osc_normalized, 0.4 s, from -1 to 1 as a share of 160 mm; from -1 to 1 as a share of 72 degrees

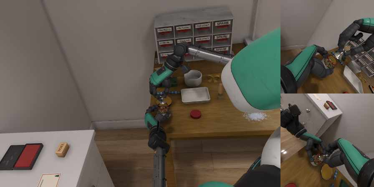R 621 -157 126, 0 1 -100, 49 87 1, 6, tips 15 34 124, 24 56 125, 5 55 125, -11 42 56, -22 42 51. L 620 -148 48, 26 -93 -26, -96 -27 -1, 47, tips 15 -17 124, 23 -78 126, 7 -78 125, -10 -43 56, -22 -42 51. Camera 16 324 771, 66 -42 -62, -63 -76 -16

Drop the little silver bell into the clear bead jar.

[0.026, -0.004, -0.084, 0.000, 0.000, 0.000, 1.00, 0.000, 0.000, 0.000, 0.000, 0.000, 0.000, 0.000, 0.000, 0.000, 0.000, 0.000, 0.000, 0.000, 0.000, 0.000, 0.000, 0.000, 0.000, 0.000, 0.000, 0.000, 0.34, 0.000, 0.000, 0.000, 0.000, 0.000, 0.000, 0.000, 0.000, 0.000, 0.000, 0.000, 0.000, 0.000, 0.000, 0.000]
